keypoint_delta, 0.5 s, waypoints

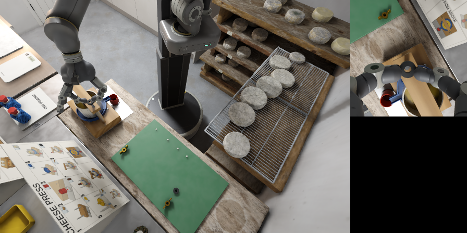R -326 612 398, 4 92 -38, -97 -6 -25, 16, tips 0 -22 158, 30 104 171, 0 18 160, -30 104 171. Base. Camera 856, 4 88 48, 100 -5 0

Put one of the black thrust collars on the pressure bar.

R501512499486499497515501504t500502499i500500500m500496498r500500500 B500500500
